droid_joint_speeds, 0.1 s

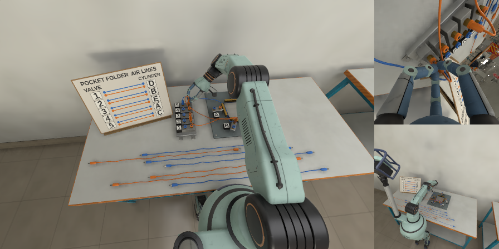R joints 2 70 49 39 83 -133, 590 137 885, -32 64 -70, -32 62 71, 1, tips 0 -5 143, 10 3 145, -10 2 145. Torso joints 315. Base. Head -5 60. Camera 35 204 1551, 50 -4 -87, -9 -100 0

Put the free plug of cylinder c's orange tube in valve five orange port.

[0.00, 0.00, 0.00, 0.00, 0.00, 0.00, 1.00, 0.000, 0.000, 0.000, 0.000, 0.000, 0.000, 0.000, 0.000, 0.000, 0.000, 0.000, 0.000, 0.00, 0.00, 0.00]
